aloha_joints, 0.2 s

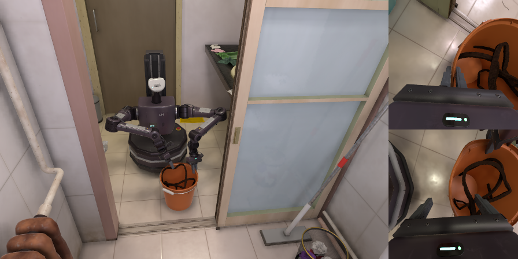R joints 108 17 -107 111 -53 4 -108, 406 80 275, 10 36 -93, 90 36 23, 104. L joints 114 64 -123 124 -64 -18 -7, 471 264 242, 39 4 -92, 42 -90 14, 11. Torso joints 30. Camera 1818 22 1556, -82 13 -56, 13 99 4
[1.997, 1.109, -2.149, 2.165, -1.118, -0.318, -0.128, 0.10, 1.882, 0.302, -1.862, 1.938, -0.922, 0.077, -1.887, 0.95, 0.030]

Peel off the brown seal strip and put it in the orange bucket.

[1.997, 1.102, -2.149, 2.163, -1.125, -0.317, -0.125, 0.00, 1.895, 0.329, -1.850, 1.957, -0.921, 0.084, -1.895, 0.95, 0.030]
